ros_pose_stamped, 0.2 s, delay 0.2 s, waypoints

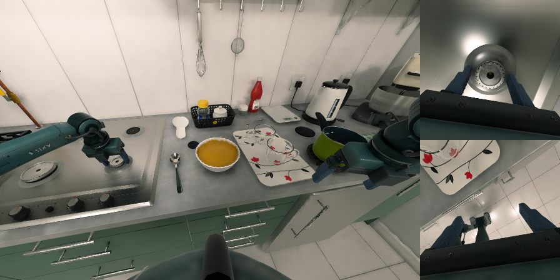R 341 -322 155, 20 -3 -98, -13 -99 0, 110. L 502 404 24, 20 6 -98, 21 -98 -2, 70. Base. Head 2 38. Camera 115 3 451, 79 3 -62, 4 -100 0
right_pose: {position: {x: 0.3407, y: -0.3223, z: 0.1550}, orientation: {x: 0.993, y: -0.065, z: 0.103, w: 0.008}}
right_gripper: {position: 0.1096}
left_pose: {position: {x: 0.5017, y: 0.4035, z: 0.0244}, orientation: {x: -0.989, y: -0.105, z: -0.103, w: 0.019}}
left_gripper: {position: 0.0699}
base: {forward: 0.0000, left: 0.0000, turn_left: 0.000}
head: {pan: 0.037, tilt: 0.664}

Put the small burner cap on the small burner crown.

right_pose: {position: {x: 0.3415, y: -0.3231, z: 0.1559}, orientation: {x: 0.993, y: -0.061, z: 0.103, w: 0.008}}
left_pose: {position: {x: 0.5021, y: 0.3935, z: 0.0544}, orientation: {x: -0.989, y: -0.105, z: -0.103, w: 0.019}}
left_gripper: {position: 0.0729}
base: {forward: -0.0002, left: 0.0004, turn_left: 0.001}
head: {pan: 0.034, tilt: 0.664}
